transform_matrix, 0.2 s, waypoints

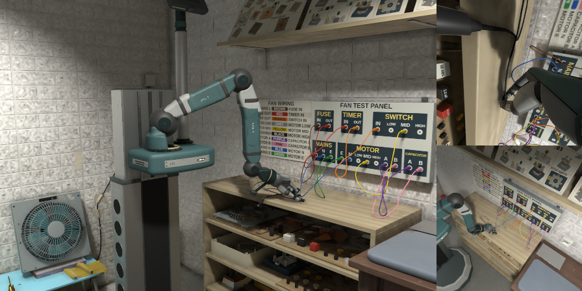R 349 466 14, 77 25 -59, -30 95 1, 0, tips 15 36 124, 16 58 125, 7 44 66. Base. Camera 1349 -812 457, -76 64 -14, 65 76 -1
matrix: -0.561 -0.303 0.770 0.349 -0.173 0.953 0.249 0.466 -0.809 0.007 -0.587 0.014; gripper: 0.000; thumb: 0.015 0.036 0.124; index: 0.016 0.058 0.125; middle: 0.007 0.044 0.066
base: 0.000 0.000 0.000

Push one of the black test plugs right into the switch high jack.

matrix: -0.554 -0.311 0.772 0.347 -0.181 0.950 0.253 0.466 -0.813 0.000 -0.583 0.030; thumb: 0.016 0.043 0.122; index: 0.017 0.051 0.123; middle: 0.007 0.044 0.063
